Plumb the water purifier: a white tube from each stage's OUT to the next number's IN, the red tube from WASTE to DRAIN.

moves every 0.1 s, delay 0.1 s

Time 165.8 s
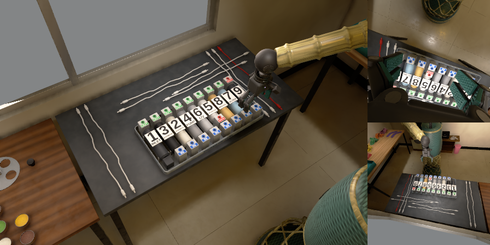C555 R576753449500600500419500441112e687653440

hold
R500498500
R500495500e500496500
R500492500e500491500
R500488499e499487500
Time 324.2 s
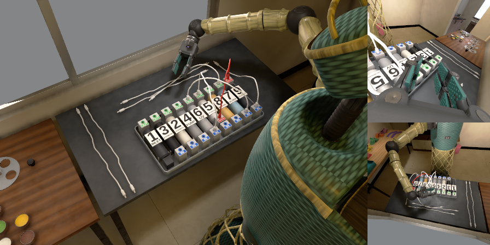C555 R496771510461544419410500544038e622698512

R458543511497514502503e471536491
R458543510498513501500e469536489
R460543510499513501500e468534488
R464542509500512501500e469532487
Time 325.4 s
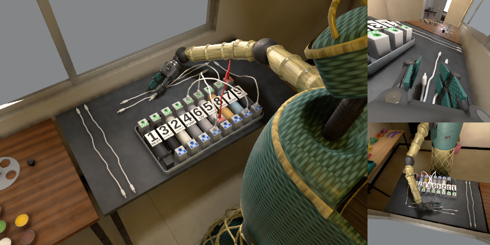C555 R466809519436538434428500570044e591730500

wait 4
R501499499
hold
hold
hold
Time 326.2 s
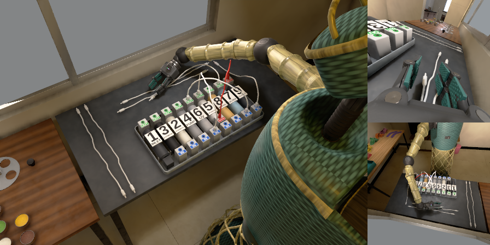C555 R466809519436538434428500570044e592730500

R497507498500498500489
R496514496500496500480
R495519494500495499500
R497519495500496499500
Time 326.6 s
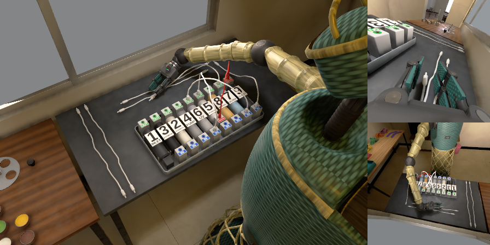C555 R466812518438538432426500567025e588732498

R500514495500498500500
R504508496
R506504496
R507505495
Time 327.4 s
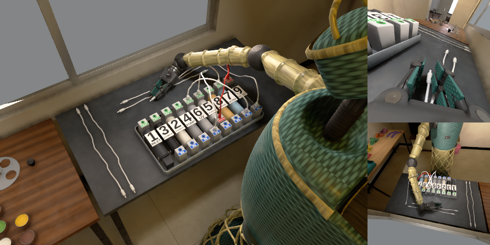C555 R467818516439537430424499565025e586735496

hold
hold
hold
hold
R501503499
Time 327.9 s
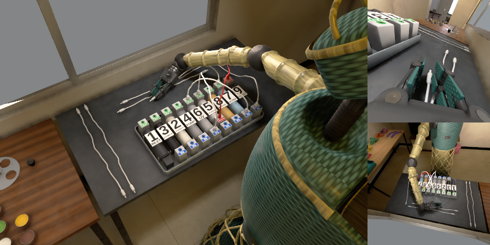C555 R467818516439537430424498565025e586735496

R500498500
R497497502
R495498504
R495501503
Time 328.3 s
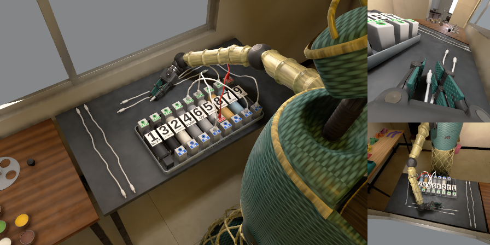C555 R467817516440538430424500565024e586734496

R498505501
R499505499
R500504499
R501504499
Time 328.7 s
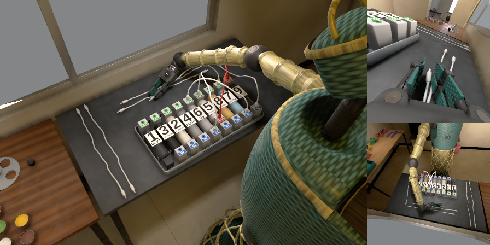C555 R465818517440538430424500565025e582735495

hold
R503503497e506504500
R505503495e509503502
R505501496
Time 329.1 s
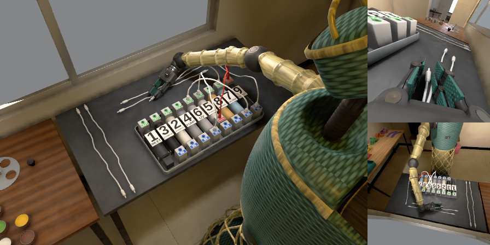C555 R466819517440538430424500565024e583736494

R504499497
R503501497
R502502498
R501502499
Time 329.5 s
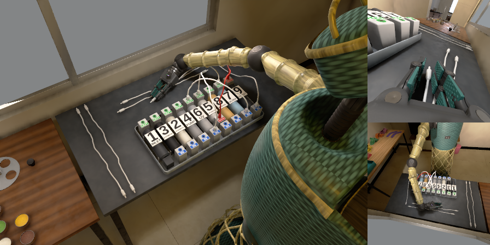C555 R467819515440538430424500565024e586736496

R500502500
hold
hold
hold
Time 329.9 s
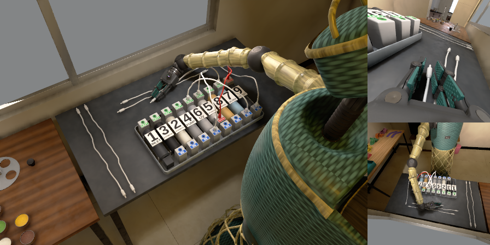C555 R468820515440538430424500565024e586737495

hold
hold
R498500498
R496500497500499500500
R495501497
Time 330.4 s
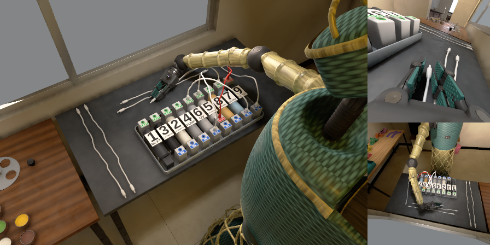C555 R467820515440538429424500565024e586737495

R496503498500499500500
R497503498
R499503498500500500497
hold
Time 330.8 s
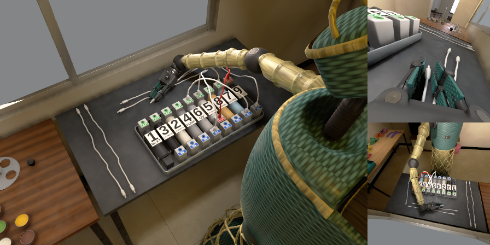C555 R466821514441538429423500564024e583737494

hold
R500503499500500500490
R500503499501500500490
R500503498501500500490
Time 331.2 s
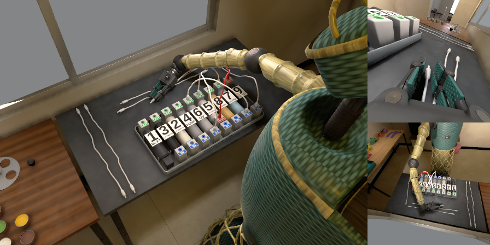C555 R466821514441538429423500564024e583738494

hold
R499503500500500500486
hold
hold
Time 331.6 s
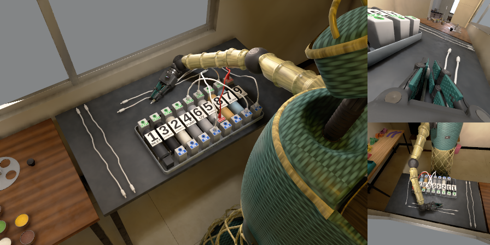C555 R466821514441538429423500564013e583737494

hold
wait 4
R499499500
R500494499
R501484497500499500500
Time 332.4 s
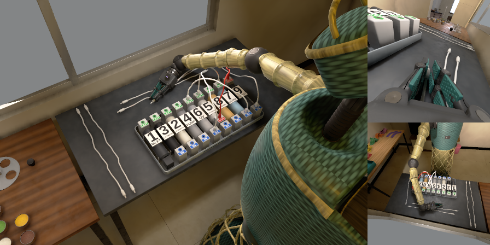C555 R466820514441538429423500564012e583737494

R504475495500497500500
R509469488501493500500
R513465480501489500500e515476516
R519463473501484499500e515474514
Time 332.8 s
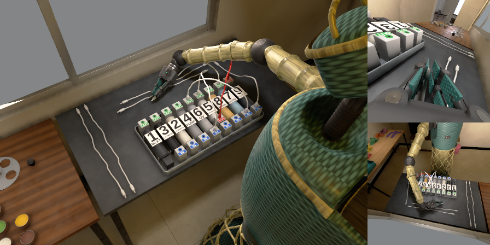C555 R468809510446539425419499558012e589730499

R524462467501480499500
R526461465502479499500
R527461464503478498500
R528461465505478498500e507465510
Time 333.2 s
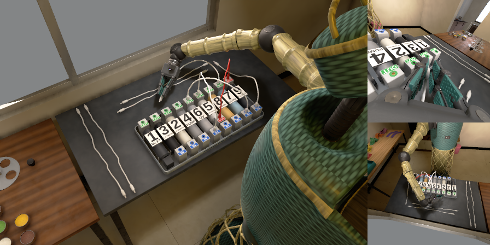C555 R478793496469542415406499534012e596717505

R530460466506478498500e508464509
R532460468507478499500e508461508
R532459469509477499500e508457506
R534459471511477500500e508456505
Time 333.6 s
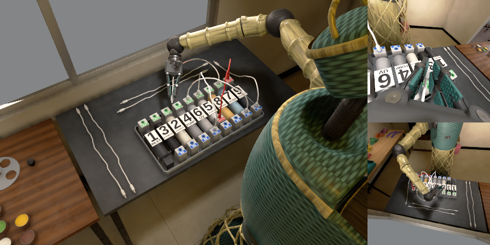C555 R492776481497552414400499503012e600700510

R533461474511478501500e509457504
R521476485507486500500e506474502
R507492495
R500499501
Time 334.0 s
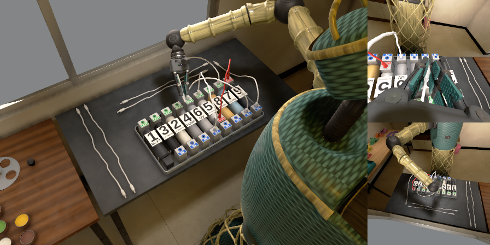C555 R503763472516562424402500479012e605684511

hold
R500499499
R499498498
R496499498501499501500 B499500497
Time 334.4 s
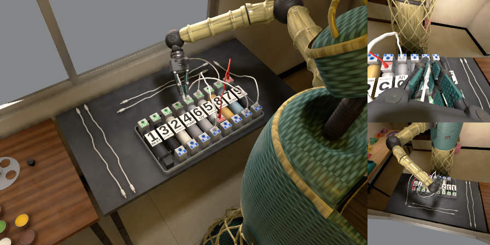C555 R503763473517562423402500479012e604684511

R495500499 B498500494
R495500499500499500500 B498500491
R493500499 B497500489
R489500498500499500500 B496500486
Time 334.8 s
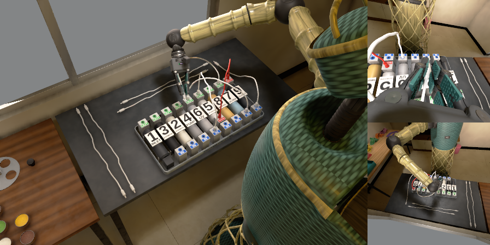C555 R504763474516562423402500479012e605684510

R486500496500498500500 B495500484
R484499494500497500500 B494500482
R482499493500497500500e479504496 B494500480
R480499493500497500500 B494500479
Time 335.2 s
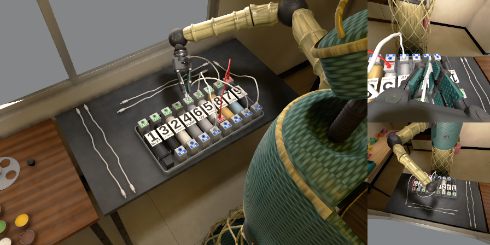C555 R506763475515562423402500480012e608684507

R478500493500496500500 B493500478
R476500493500496500500 B493500477
R475500491501496500500 B493500477
R474500490501496500500 B493500477
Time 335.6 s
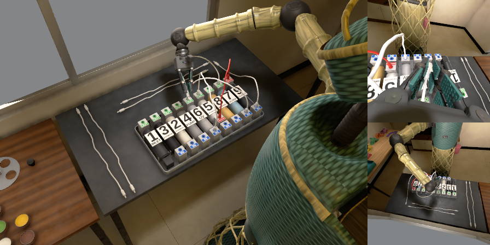C555 R507763476514562423402500482012e609685501

R474500490500496500500 B494500478
R475500490500496500500 B494500479
R475500491500496500500 B494500480
R477499491500496501500 B494500482
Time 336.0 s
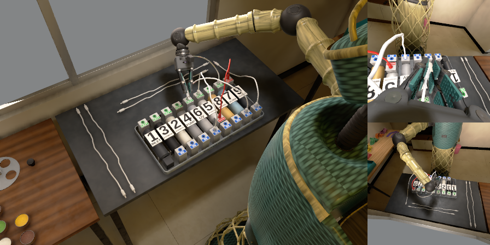C555 R507764476514562423402500482012e608686495

R478499490500496501500 B495500484
R480500491501496500500 B496500486
R482501492501497500500 B497500489
R484500493500498500500 B497500492
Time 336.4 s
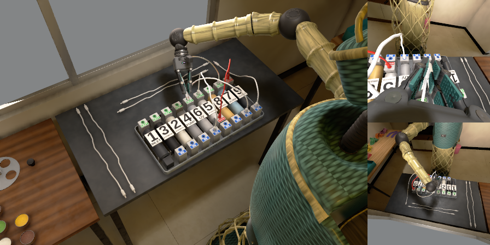C555 R506763475515562423402500480012e606686490

R488500493500498500500 B498500494
R491500494500498500500e494513497
R493500496e496514499
R494501497500499500500
